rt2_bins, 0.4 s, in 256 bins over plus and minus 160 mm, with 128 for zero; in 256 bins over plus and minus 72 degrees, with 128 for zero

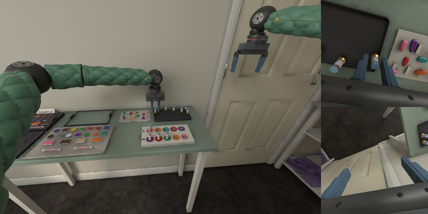R 801 -383 296, 0 0 -100, 0 100 0, 110. L 812 81 37, 0 0 -100, -16 99 0, 27. Camera 153 4 434, 87 6 -49, 7 -100 0

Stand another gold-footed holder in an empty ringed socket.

0 128 128 128 128 128 128 0 128 128 127 127 128 128 232
